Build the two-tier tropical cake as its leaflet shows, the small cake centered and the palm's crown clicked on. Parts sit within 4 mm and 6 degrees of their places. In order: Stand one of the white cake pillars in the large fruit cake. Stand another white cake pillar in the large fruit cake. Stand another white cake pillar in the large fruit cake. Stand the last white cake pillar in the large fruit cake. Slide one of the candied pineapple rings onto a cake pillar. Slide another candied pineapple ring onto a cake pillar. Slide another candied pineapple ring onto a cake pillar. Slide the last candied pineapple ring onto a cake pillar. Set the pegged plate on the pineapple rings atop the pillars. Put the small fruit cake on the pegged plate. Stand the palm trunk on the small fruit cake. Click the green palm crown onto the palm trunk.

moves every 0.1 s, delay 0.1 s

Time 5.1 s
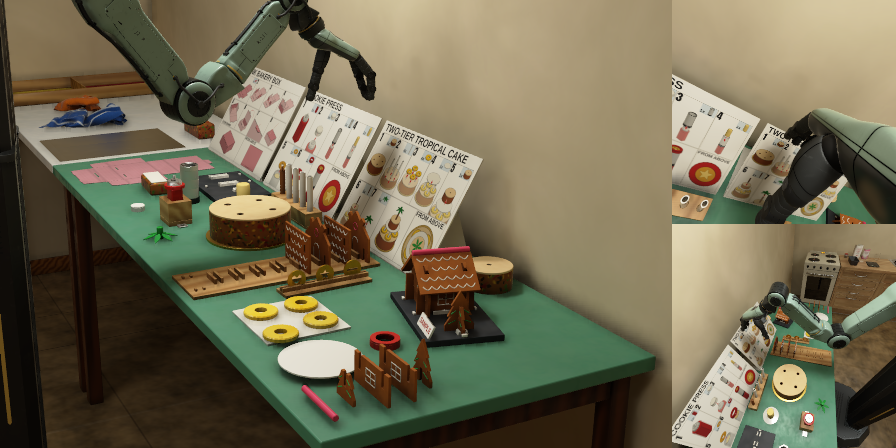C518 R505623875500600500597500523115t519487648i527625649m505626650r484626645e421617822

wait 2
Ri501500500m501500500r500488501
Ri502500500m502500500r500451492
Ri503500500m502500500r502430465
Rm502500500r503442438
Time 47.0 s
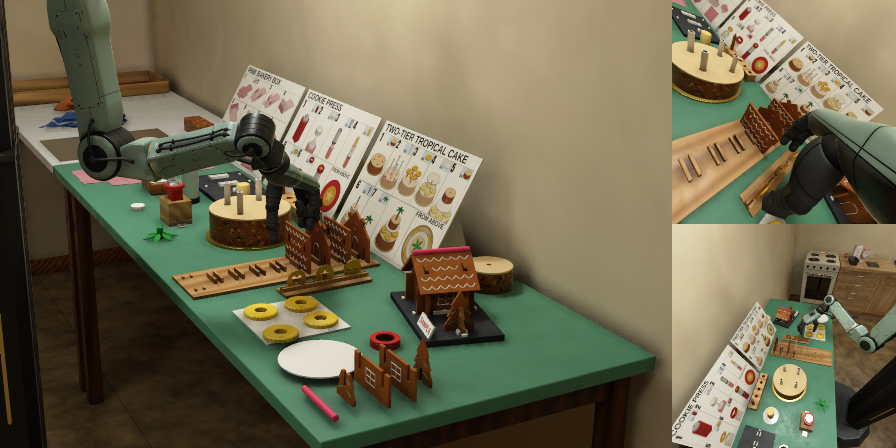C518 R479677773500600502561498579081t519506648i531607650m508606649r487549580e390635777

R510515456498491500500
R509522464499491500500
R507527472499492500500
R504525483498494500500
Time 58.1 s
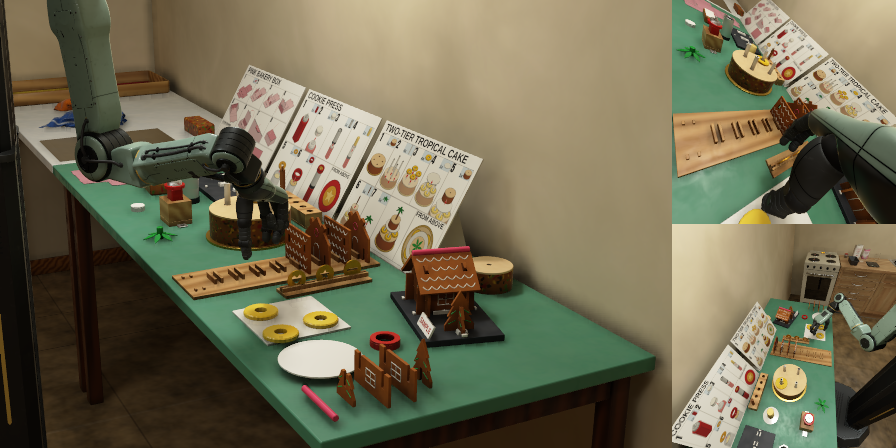C518 R463679756500600502544498590081t519506649i531606650m508607650r487549580e386635776

R504522460
R503527469
R501525482
R500519493
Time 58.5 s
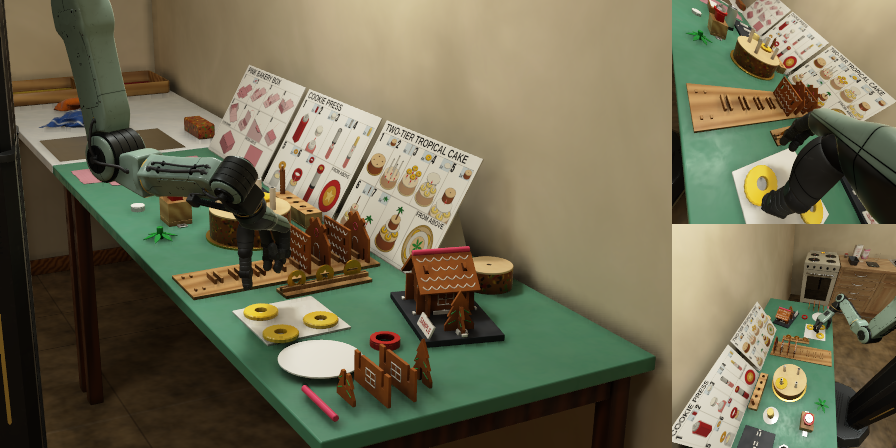C518 R464690742500600502544499590081t519506649i531606650m508607650r487549580e391633769

R500510498
hold
hold
hold
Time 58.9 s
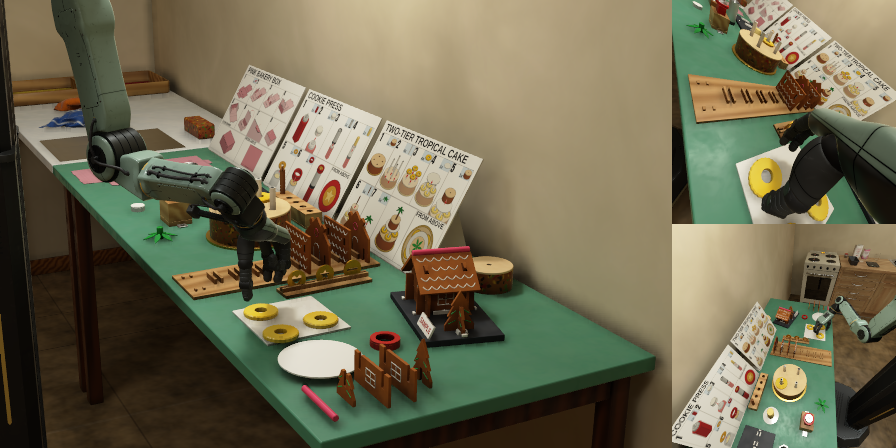C518 R464692742500600501544499590081t519506649i531606650m508607650r487549580e391633769

R500510500
R500519500499500500500t500504500i499499500m500498500r500500499
R500522500t500501500m500499500r500499500
R500521500t500503500m500498500r500500499
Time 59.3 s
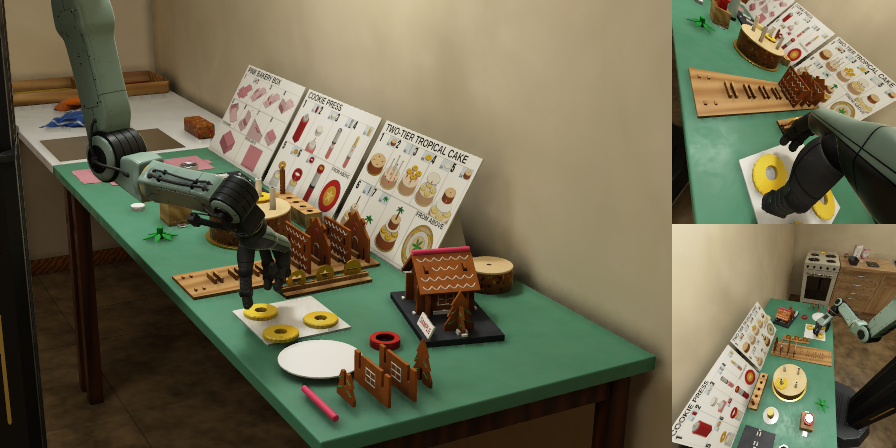C518 R464699742500600500544500590079t520508649i530605650m508606650r487548579e391633769

R500517500t500501500r500500501
R500511500t500504500i500496500m500495500
R500505500t500504500m500495500
Rt500504500i500496500m500495500
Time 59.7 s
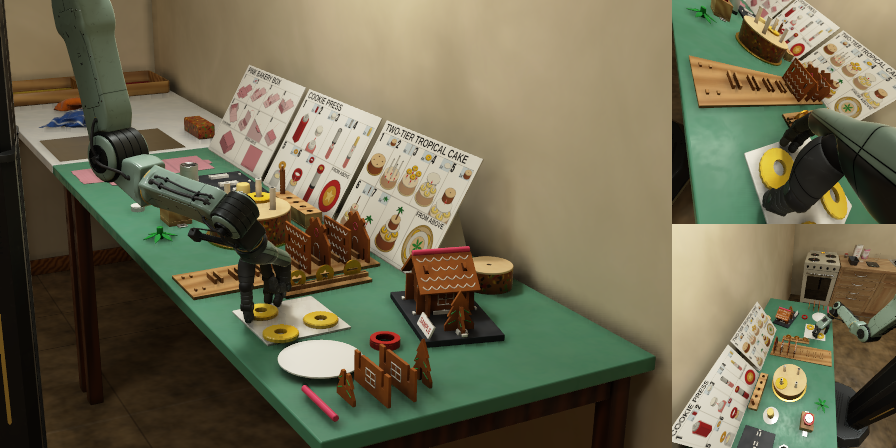C518 R464705742500600500544500590072t520511649i530602650m508602650r487548580e392633768

Rt500504500i500496500m500495500
Ri500496500m500495500
Rt500504500i500496500m500495500
Rt500499500i500496500m500501500
Ri500495500m500501500
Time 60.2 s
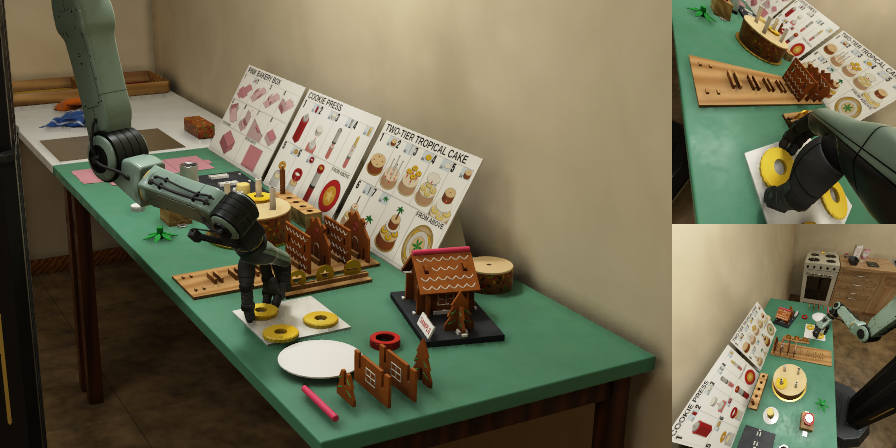C518 R464705742500600500544500590065t520513649i530598650m508597650r487548580e392633768

hold
Rt500504500i500500499m500498500r500500499
Rt500509500i500499500m500496500r500500497
Rt500512499i500497500m500495499r500500496
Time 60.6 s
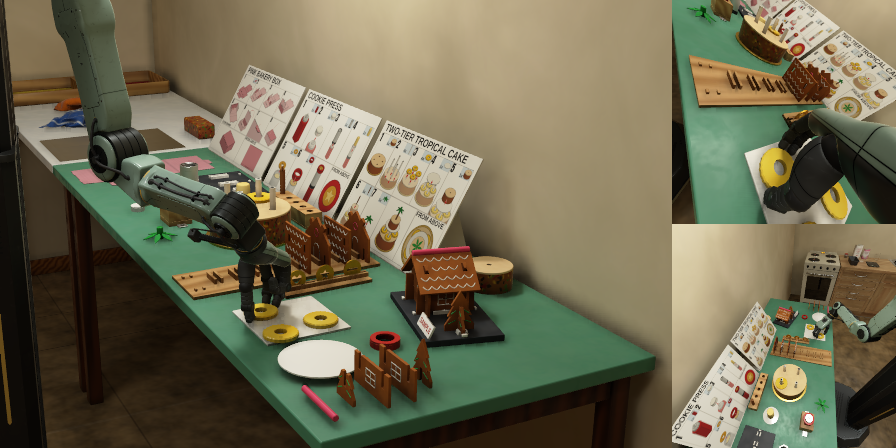C518 R464705742500600500544500590064t520514649i531597650m508597650r487548579e392633768

Ri500495500m500495499r500500496
Rt501510499i500493499m500493499r500500496
Rr500500497
Rr500500497
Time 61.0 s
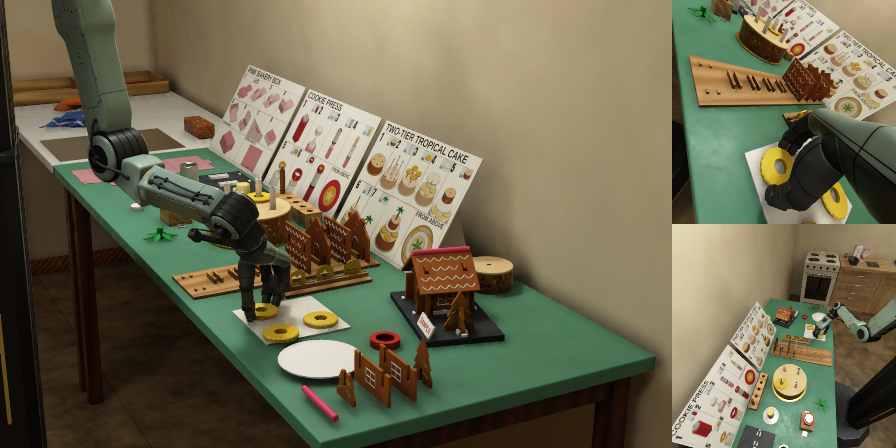C518 R464705742500600500544500590061t520516649i531596650m508596650r487549574e392633768

Rt501510499r500501497
hold
R500499500i499495500r500501497
R500493500
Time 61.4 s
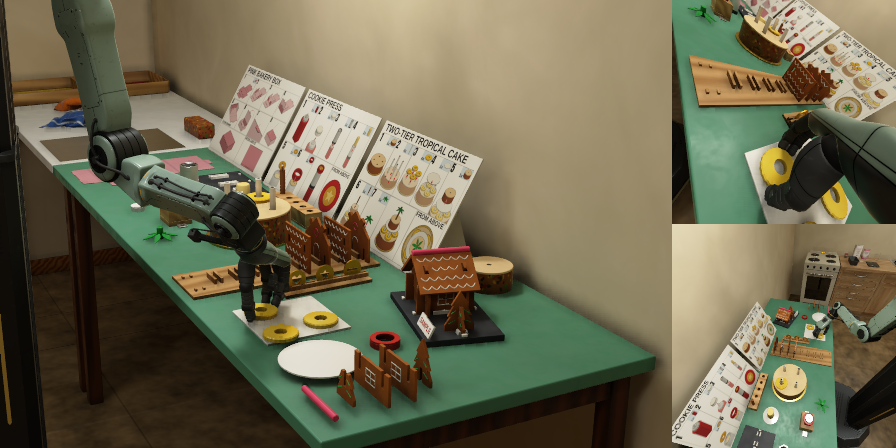C518 R464705742500600500544500590060t520516649i531595650m508595650r487550570e392633768

R500486501r500501498
R499475505
R497465510500499500500r500502499
R495463520500497500500
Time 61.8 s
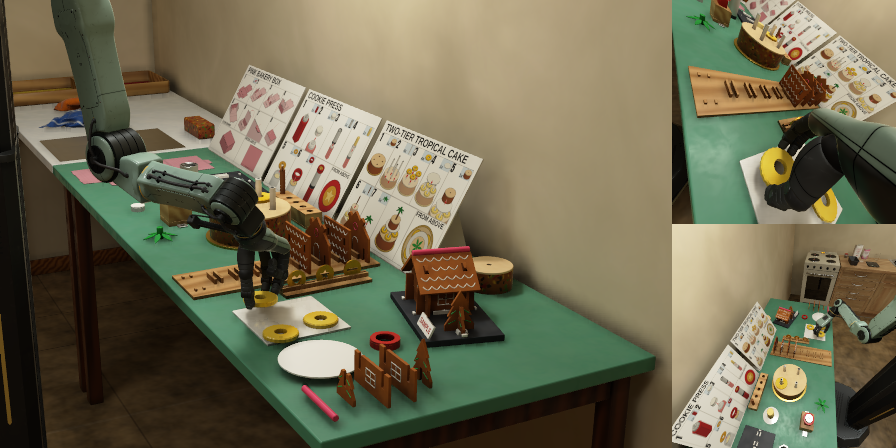C518 R464694744500600499544500590060t520516649i530595650m508595650r487551568e390634771

R493466532
R492472540501498500500
R491479545501497500500
R490485547501497501500
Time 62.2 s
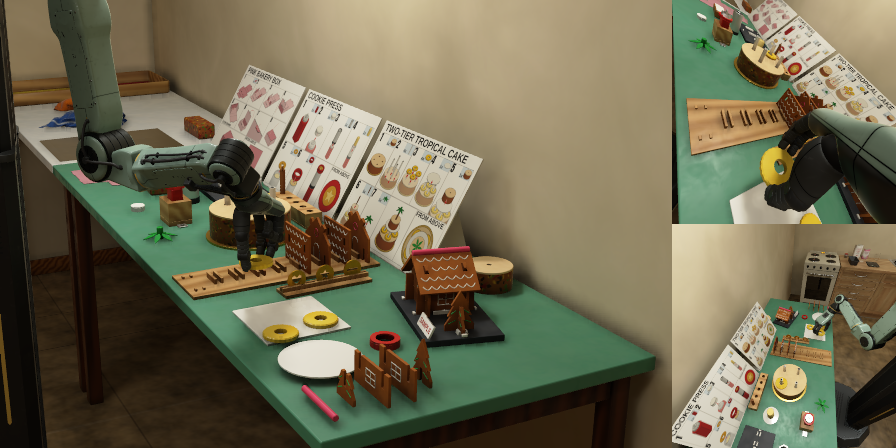C518 R460681760501600499540501592060t520516649i530595650m508595650r487552568e382636779

R489488548501497501500
R489491549501497500500
R489493550501497500500
R489493550501497500500
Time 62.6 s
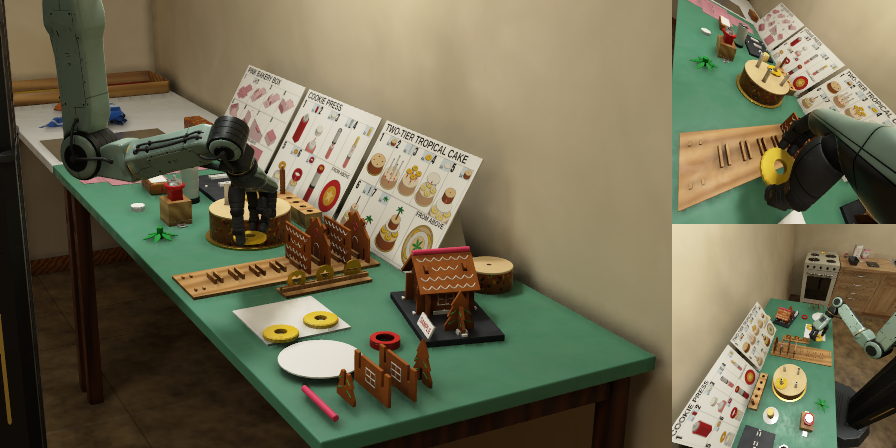C518 R456676782500600498536501593060t520516649i530595650m508595650r487552568e372636785

R489493550
R490493549502498500500
R490493549502497500500
R489493550501497500500
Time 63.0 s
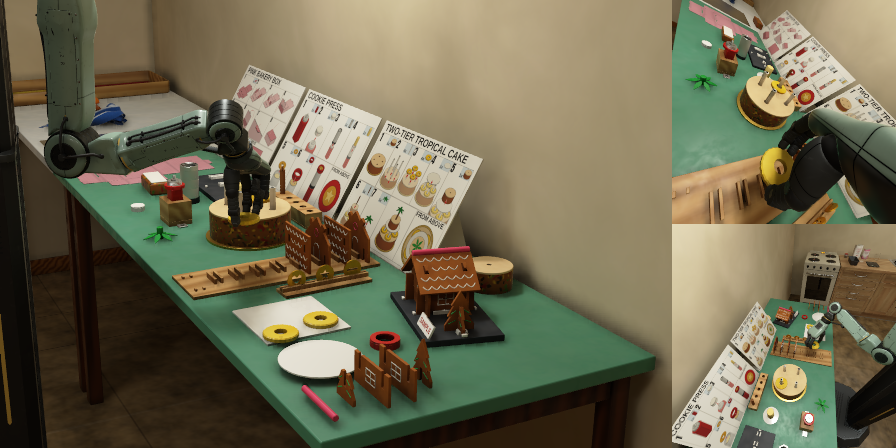C518 R451673804500600499533502595060t520516649i530595650m508595650r487552568e364636787

R489493550501497499500
R489493550502497499500
R489493550502498500500
R490493549502498500500
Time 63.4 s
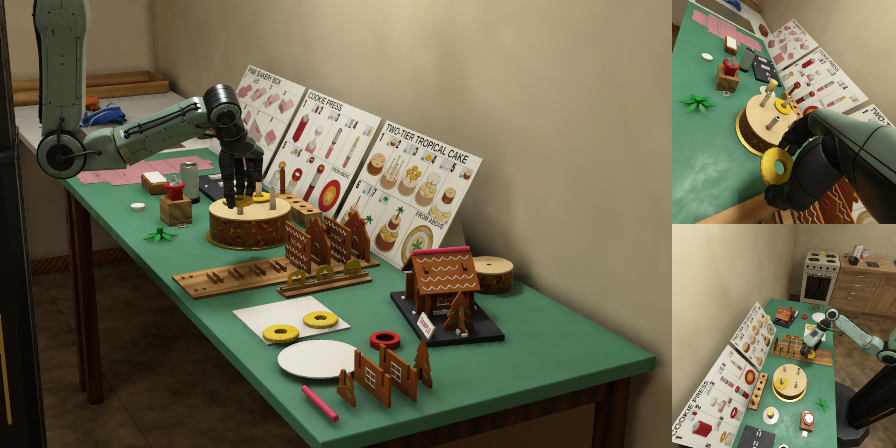C518 R446670826500600498529502596060t520516649i530595650m508595650r487552568e361636783

R490492549502497500500
R489492550502497500500
R490493550502498500500
R490493550501498500500
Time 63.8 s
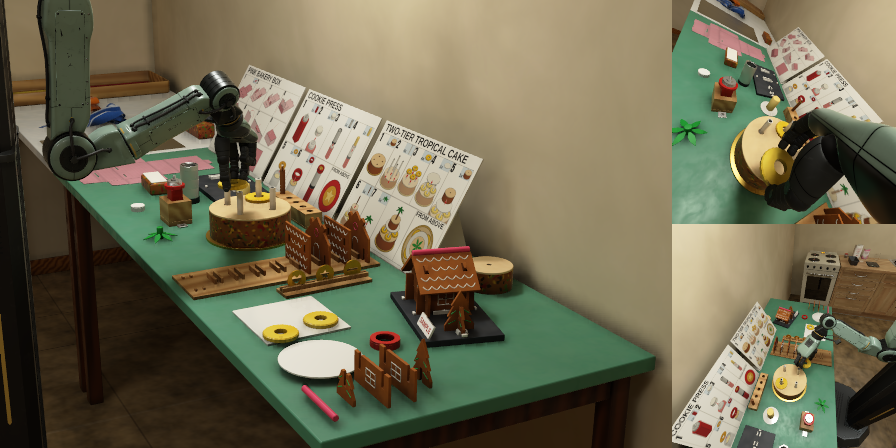C518 R442667848500600499525501597060t520516649i530595650m508595650r487552568e366636782

R489494550501497500500
R490499547502497500500
R491506541502498500500
R494512527501498500500
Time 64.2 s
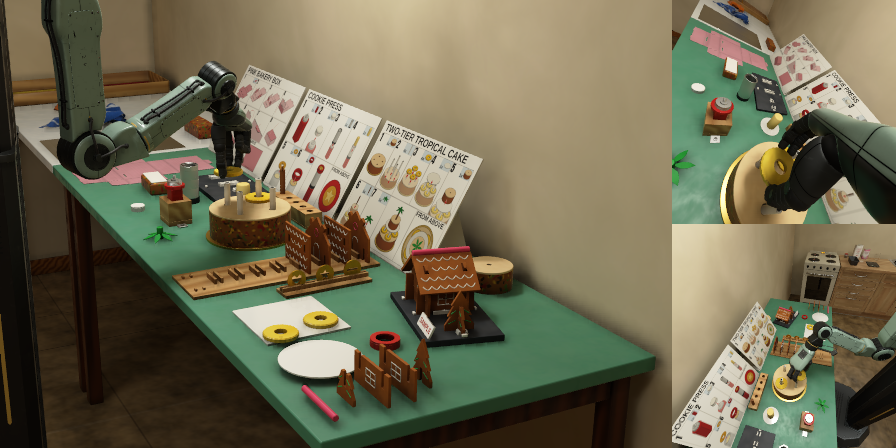C518 R438667868500600499522501598060t520516649i530595650m508595650r487552568e374636786

R497515514
R500510505
R500503501
hold
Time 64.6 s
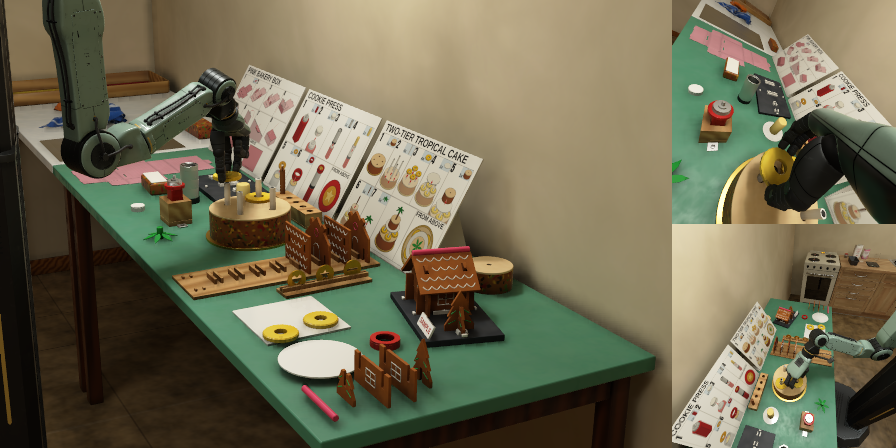C518 R437671872500600499520501598060t520516649i530595650m508595650r487552568e374636786

hold
R500509500502500500500
R500519499
R500523499501500500500
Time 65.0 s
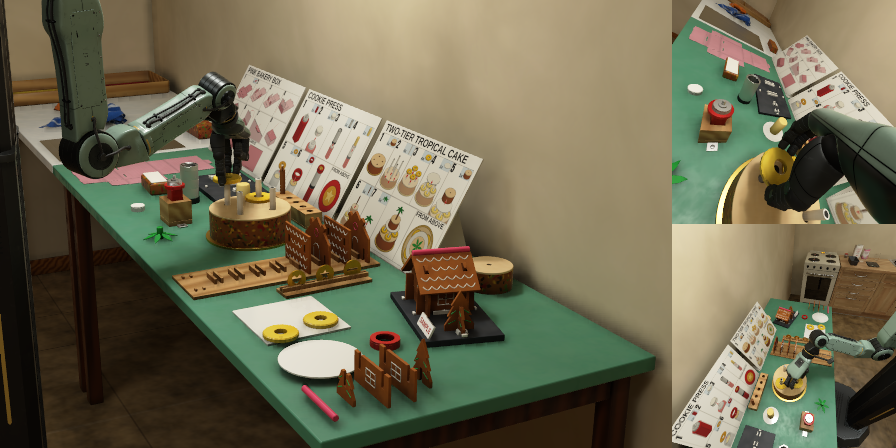C518 R437675872500600501520499598060t520516649i530595650m508595650r487552568e373636785

R500523500
R500521500
R500518500
R500514500
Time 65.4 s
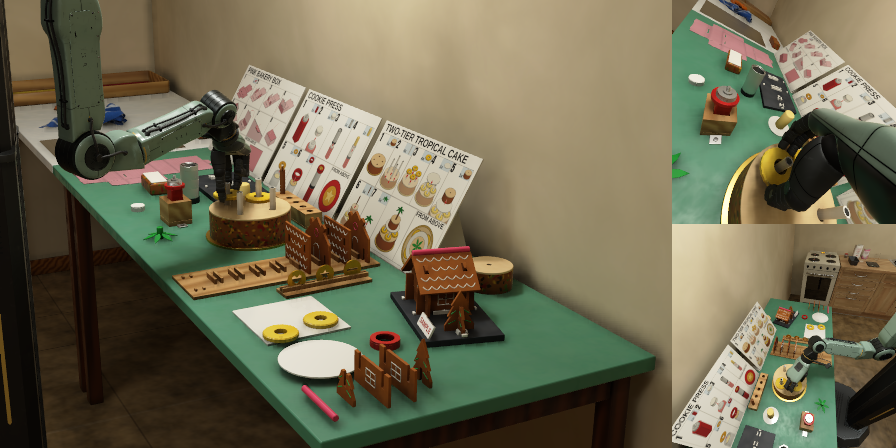C518 R437685872500600501520499598060t520516649i530595650m508595650r487552568e372636784

R500509499
R500504499
R500501500
hold
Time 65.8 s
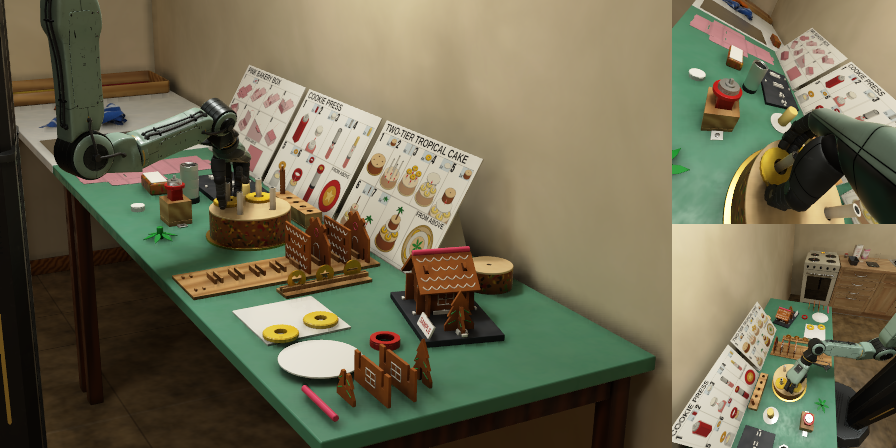C518 R437687872500600501520499598060t520516649i530595650m508595650r487552568e371636784

hold
R500500500t500507500i500496500m500496500
R500501500t500503500i500499500m500499500
Rt500499500i500501500m500501500
hold
Rt500499500i500501500m500501500
Ri500501500
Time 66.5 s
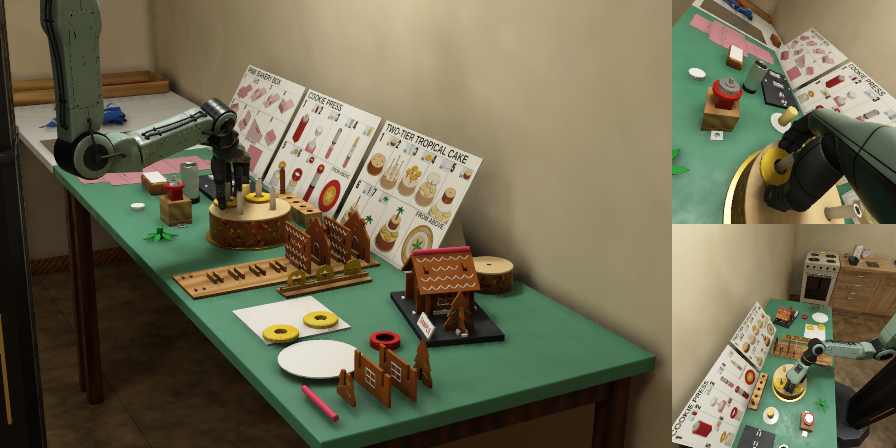C518 R437687872500600501520499598064t520514649i531597650m508597650r487552568e371636784

Rt500497500i500503500m500503500
Rt500494500i500506500m500507500r500499503
Rt500492500i500506500m500507500r500499506
Rt500495500m500504500r500499506
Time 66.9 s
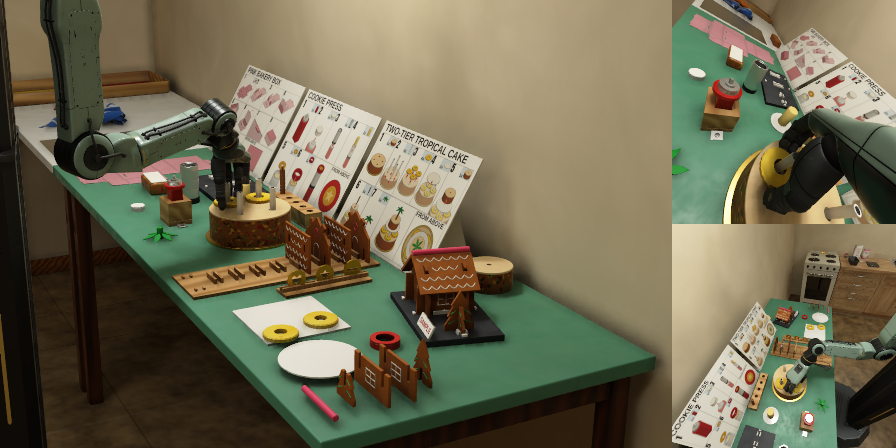C518 R437687872500600501520499598075t520508649i531603650m508603650r487551571e371636784

R500497500r500499506
R500486500t500501500r500498505
R500475500r500498504
R500468500r500499503
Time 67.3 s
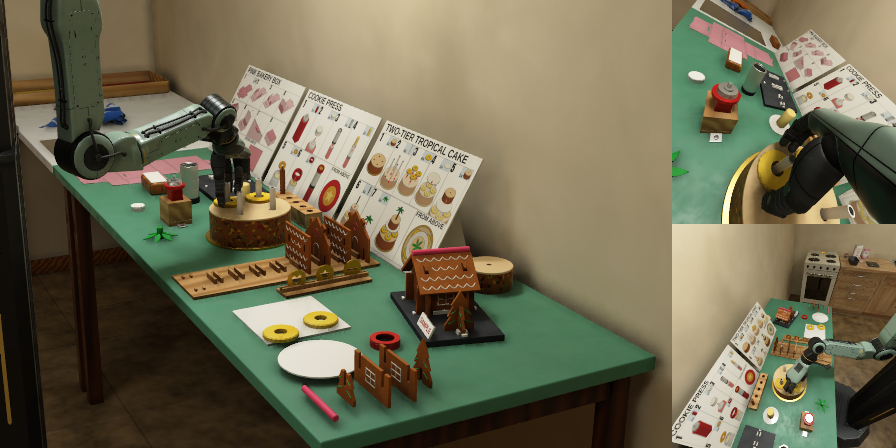C518 R437681872500600501520499598078t520507649i531604650m508604650r487549578e372636784

R501467497t500499500i500503500m500503500
R505470487500501500500
R511477475500502500500i500502500m500502500
R515488464500503501500
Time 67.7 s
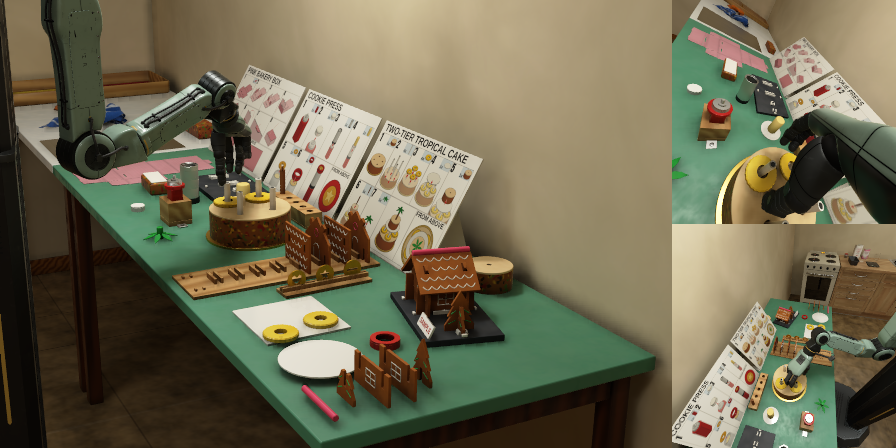C518 R439668866501600502522498598081t520506649i531607650m509607650r487549580e372636784

R518498456499503501500
R520504453499503500500
R520507454499503500500
R520508454499503500500
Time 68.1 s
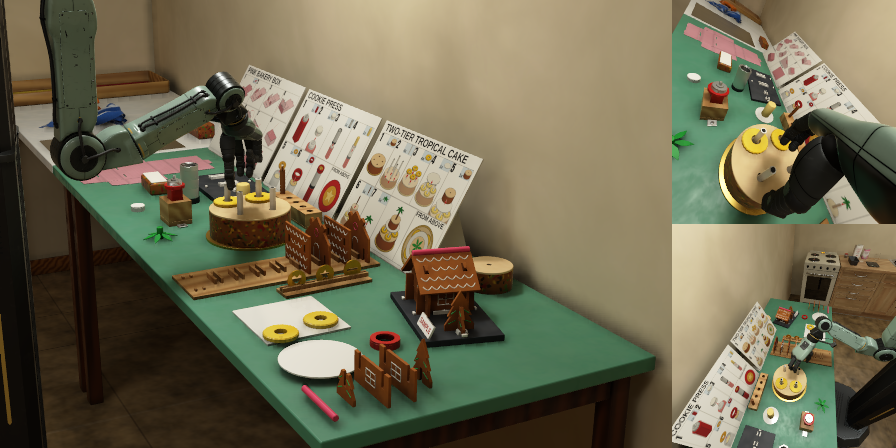C518 R448669846500600502527498596081t520506649i531607650m509607650r487549580e368636783

R520508453498503500500
R520508453498503500500
R520507454499503500500
R520507454499504500500
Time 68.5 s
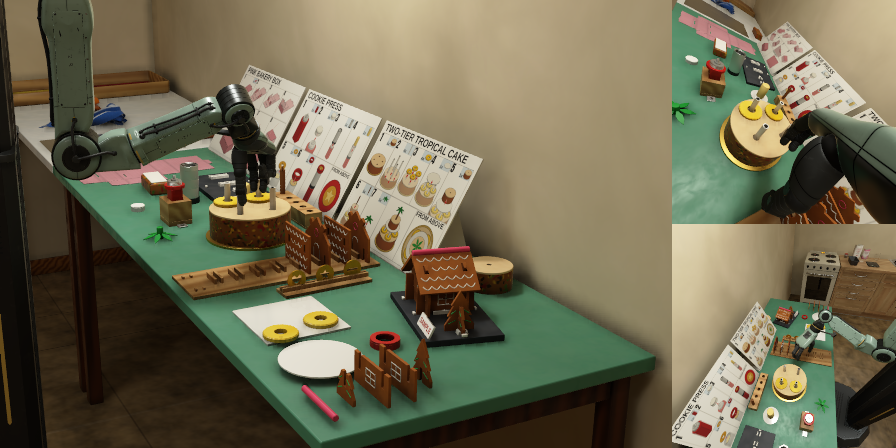C518 R456672825500600502531498595081t520506649i531607650m509607650r487549580e368636785

R520507453498504500500
R520508453498503500500
R520507454499503500500
R520507453499503500500
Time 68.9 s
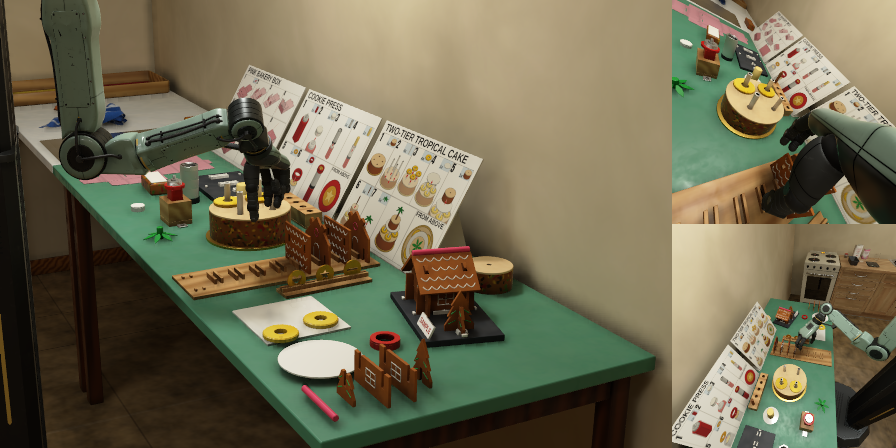C518 R465675804501600502536498593081t520506649i531607650m509607650r487549580e375636785

R520507453498503500500
R520507453498503501500
R520507454499503501500
R520507454499504500500
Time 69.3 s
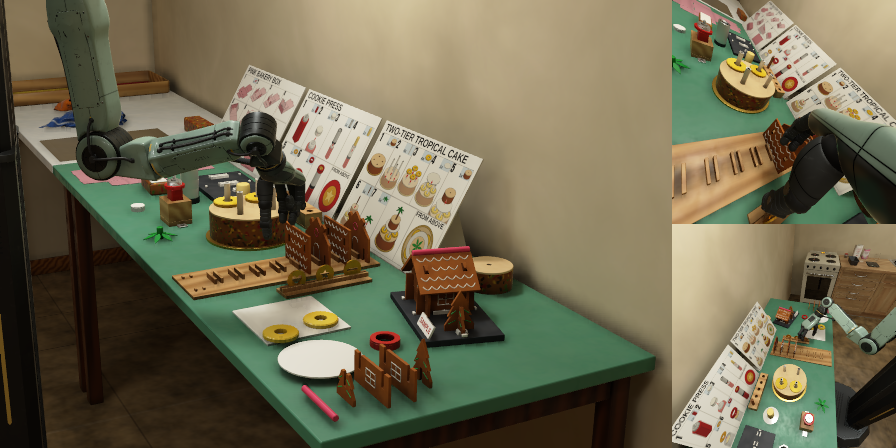C518 R473677783500600502540498592081t520506649i531607650m509607650r487549580e386635780

R520507453498504500500
R520507453498503500500
R520507454499503500500
R520507454499503500500
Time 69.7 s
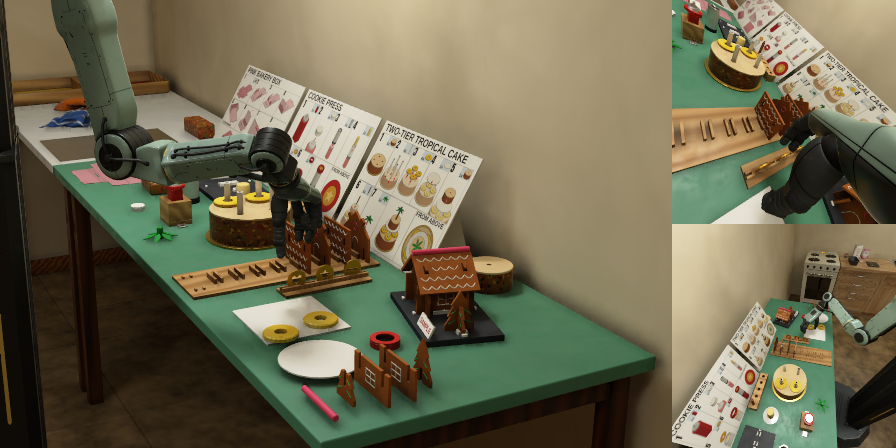C518 R482681763500600501545499589081t520506649i531607650m509607650r487549580e397632772

R520507453499503499500
R519507454499503499500
R518508456499504500500
R517513460
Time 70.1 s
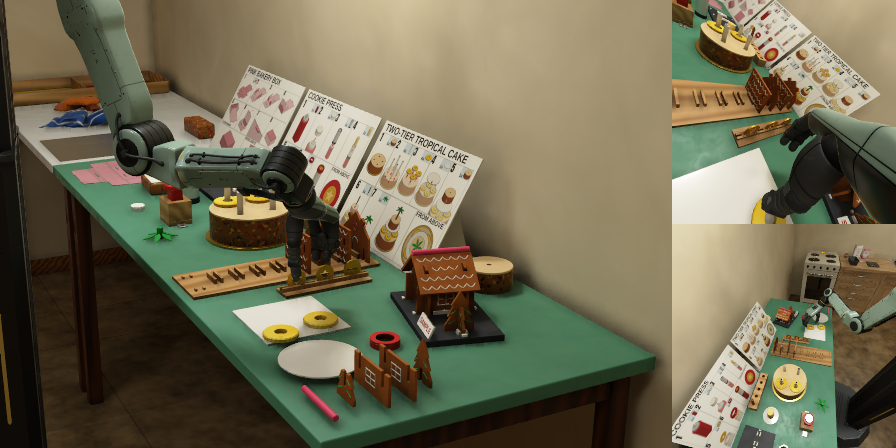C518 R490684742500600501550499587081t520506649i531607650m509607650r487549580e409627760

R514517467498502500500
R509518480498502500500
R504516492499502499500
R501509498
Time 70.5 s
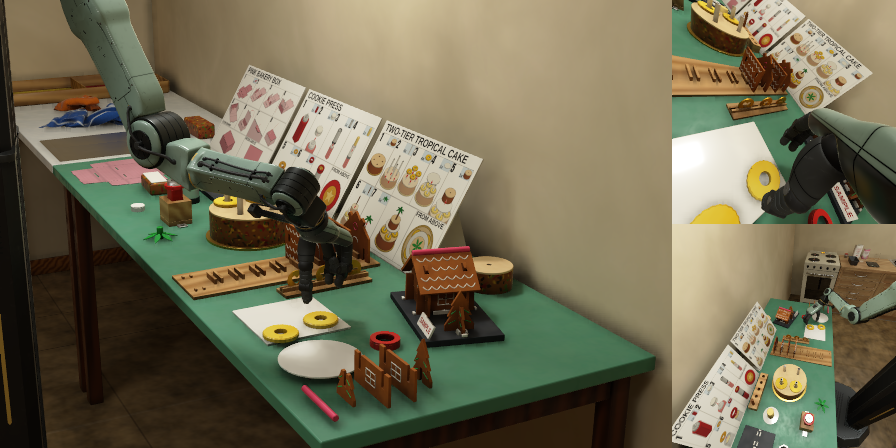C518 R495692732500600501552499585081t520506649i531607650m509607650r487549580e415622753

hold
hold
hold
R500510500t500501500
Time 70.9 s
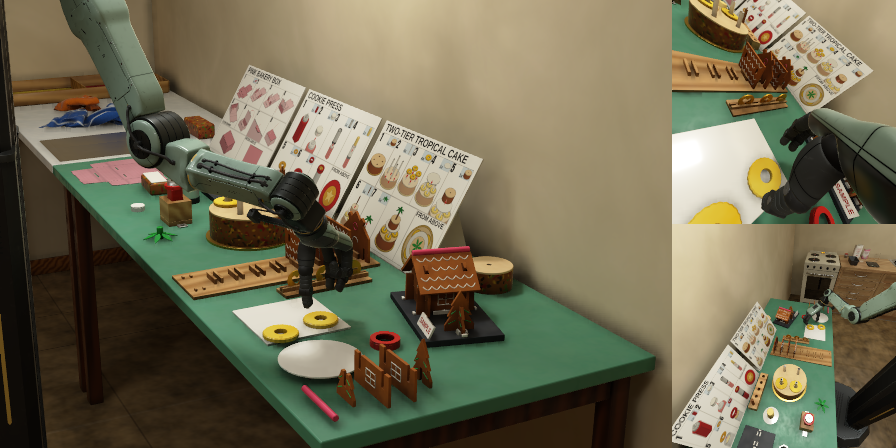C518 R495692732500600500552500585081t520506649i531607650m509607650r487549580e415622754

R499520500t499500500i500499500m500499500
R499523500
R500521500t500501500m500498500
R500516500t500505500i500496500m500495500
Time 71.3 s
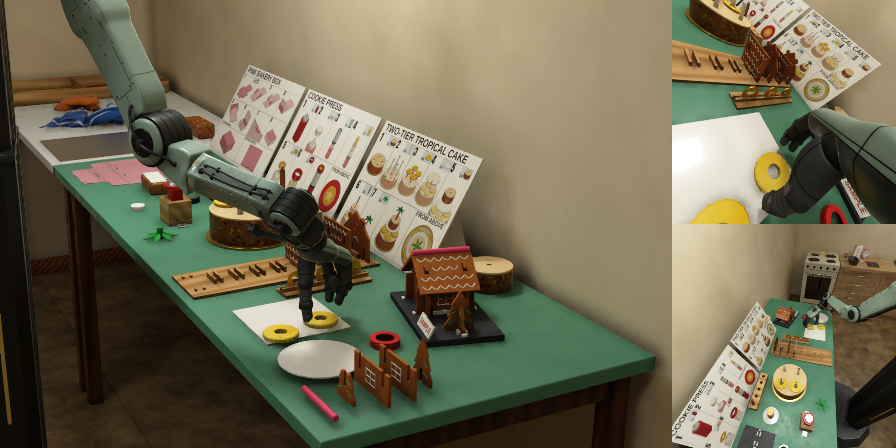C518 R494702732500600500552500585080t519506649i531606650m509606650r487549580e417620752

R500511501i500495500
R500505501t500504500i500495500m500495500
R500501500t500504500i500495500m500495500
Rt500504500i500495500m500495500
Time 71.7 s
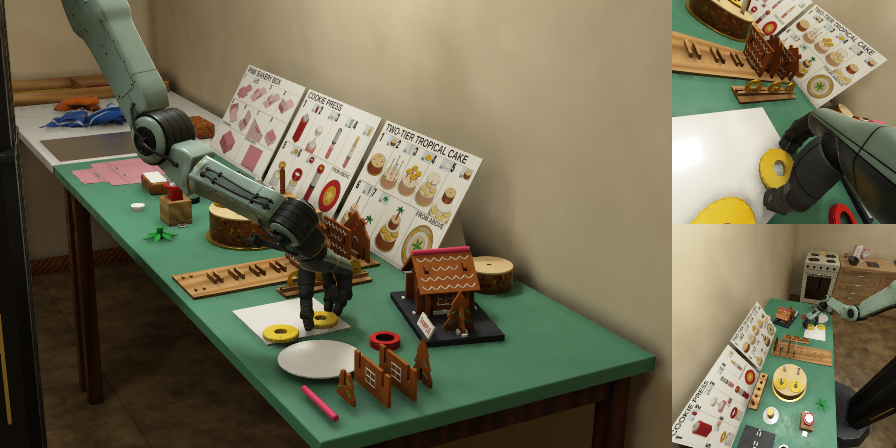C518 R494705732500600500552500585069t519511649i531600650m508600650r487549580e418620751

Rt500504500i500495500m500495500
Rt500504500i500495500m500495500
Rt500499500i500500499m500495500
Rt500503500i500499500m500499500
Rt500508500i500498500m500498499r500500497
Rt501512499i499495500m500497499r500500496
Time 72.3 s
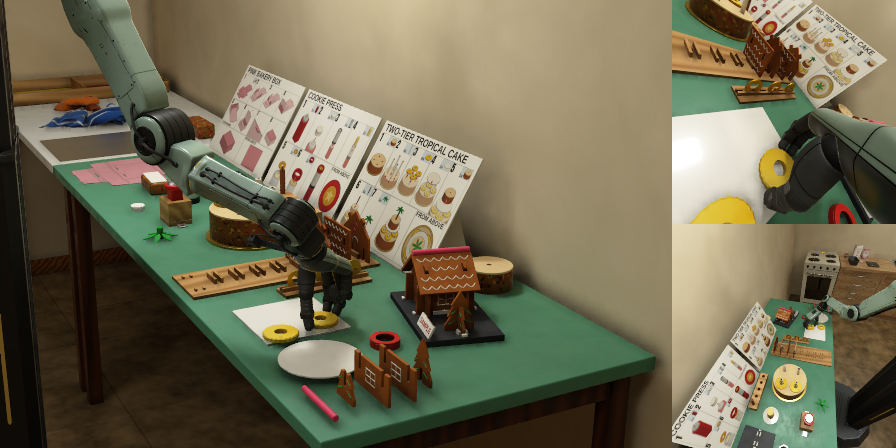C518 R494705732501600500552500585064t519512649i531596650m508596650r487549580e418620751

hold
R500499501t501511499i500494499m500494499r500500497
R500494501r500500497
R501486501r500500497
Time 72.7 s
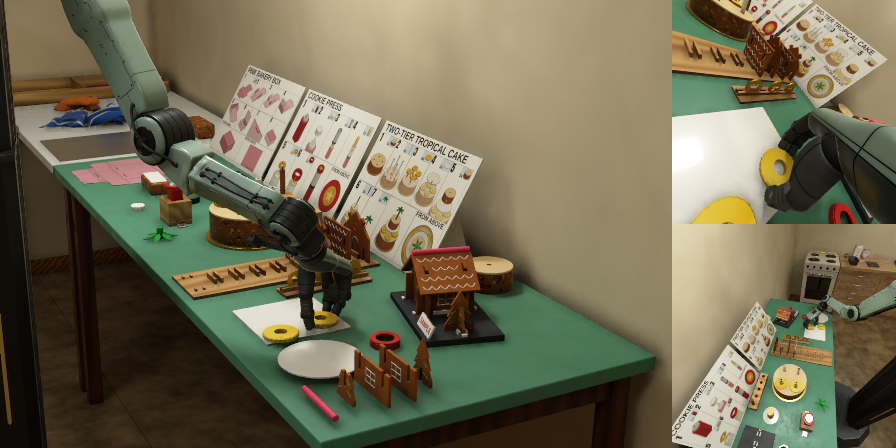C518 R494704732500600500552500585061t520515649i531595650m509595650r487549575e417620752

R500474504500502500500r500501497
R497466508500504500500r500501497
R495466517500505500500
R494470526500505501500i499495500r500501497
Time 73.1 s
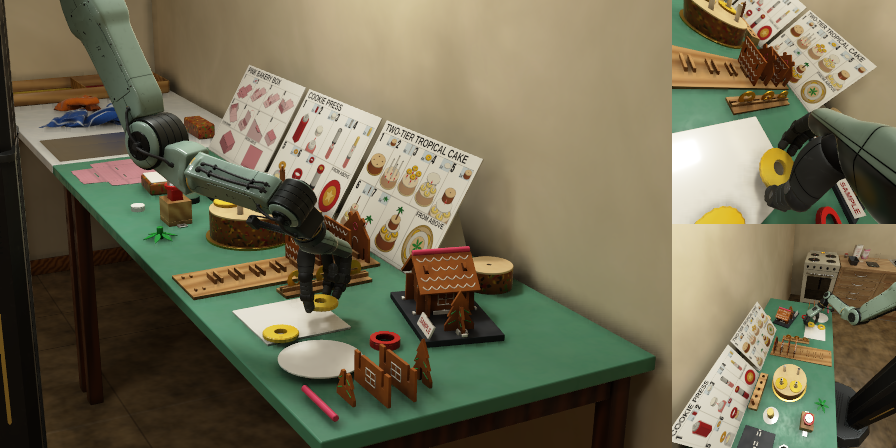C518 R494692734501600500556500583060t520515649i531595649m509595650r487550571e411625758

R492474533501505501500
R491478541501506500500
R489482546500506500500t500510499r500501499
R488486548500506500500
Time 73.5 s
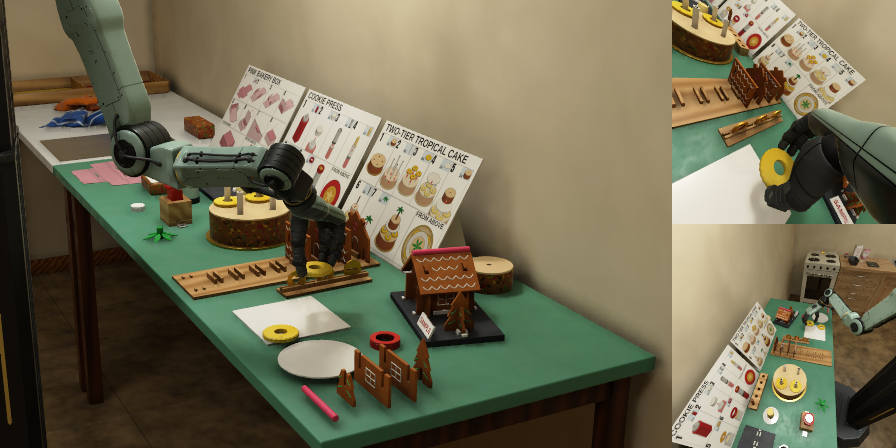C518 R490681750501600499563500578060t520515649i531595650m509595650r487551568e400631770

R489490549501506500500
R489493549501505501500
R488493549501505500500
R489493549501506500500
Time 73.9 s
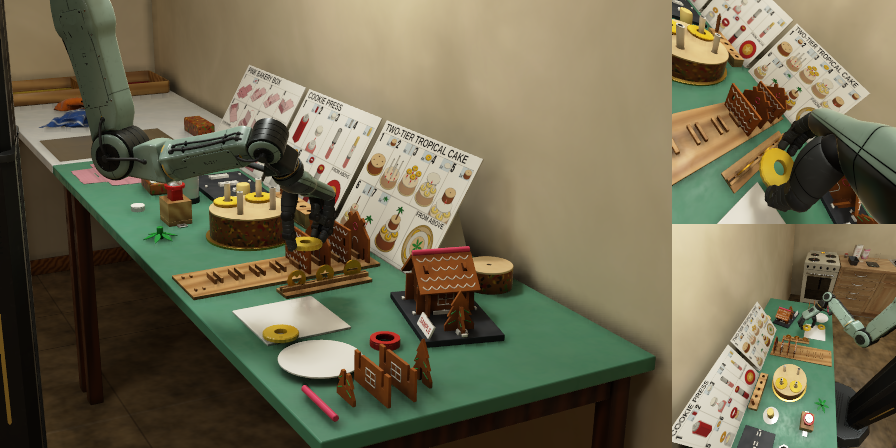C518 R485676772500600499569501572060t519515648i531595650m509595650r487551568e388635780

R488493548501506500500
R488492549501506500500
R488493549501506500500
R489493548501506499500
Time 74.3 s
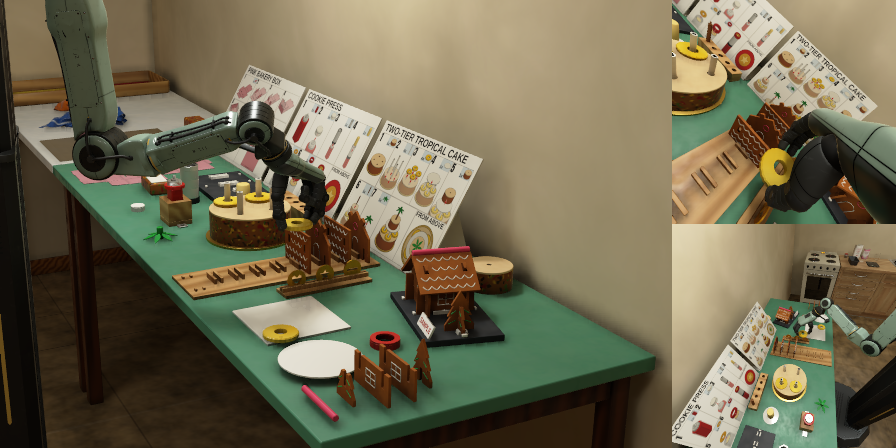C518 R480673795500600499576501565060t519515648i531595650m509595650r487551568e377636785

R489493548501505499500
R488493548501505500500
R488492548501506500500
R489493549501506500500
